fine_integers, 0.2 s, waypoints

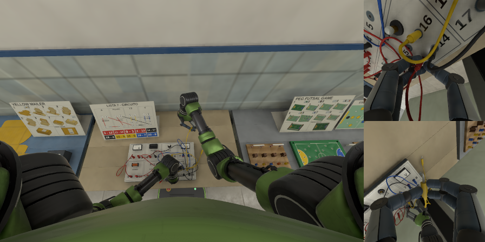R 461 -61 217, -40 -36 -84, -32 -80 50, 6, tips 0 -11 127, 12 12 131, -12 12 130. L 202 96 57, 9 33 -94, -80 -54 -27, 0, tips 0 6 142, 12 -13 146, -12 -3 142. Base. Head 0 62. Camera 95 0 1024, 47 0 -88, 0 -100 0
46114,-6129,21715,25707,-5813,-4479,587,0,-1125,12695,1151,1181,13126,-1152,1165,13017,20235,9601,5697,-24945,12749,941,0,0,611,14211,1151,-1286,14557,-1152,-283,14212,0,0,0,-3,10822

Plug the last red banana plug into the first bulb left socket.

46152,-6139,21709,25705,-5812,-4488,0,0,-681,12469,1152,866,12836,-1152,868,12849,20262,9702,5548,-24934,12807,1142,1602,0,1657,14522,1151,-1533,14653,-1152,-1855,14725,3,-22,0,-8,10822
